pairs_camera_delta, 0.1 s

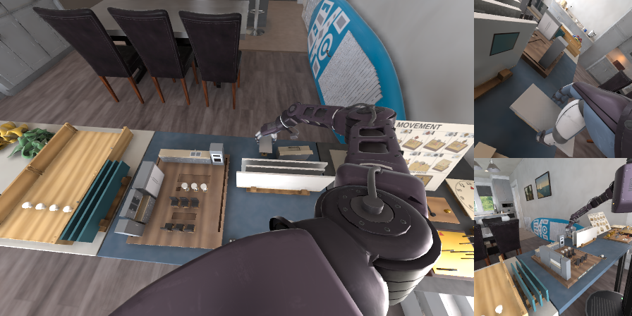R 136 -77 753, 0 53 85, -100 -7 4, 53, tips 12 6 105, 19 71 105, 5 71 105, -8 34 51, -17 33 46. Base. Head -25 58. Camera 688, 0 -53 -85

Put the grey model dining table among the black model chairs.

position x=-6 y=-26 z=-53 rotation rx=-0.1 ry=-0.8 rz=-1.3 grip=-14 thumb thumb_x=+0 thumb_y=+18 thumb_z=-2 index index_x=-1 index_y=-8 index_z=-1 middle middle_x=+0 middle_y=-9 middle_z=-2 ring ring_x=+0 ring_y=+0 ring_z=-1 little little_x=+0 little_y=+0 little_z=-2 | base forward=+0 left=+0 turn_left=+0.0 | head pan=+0.1 tilt=+0.0
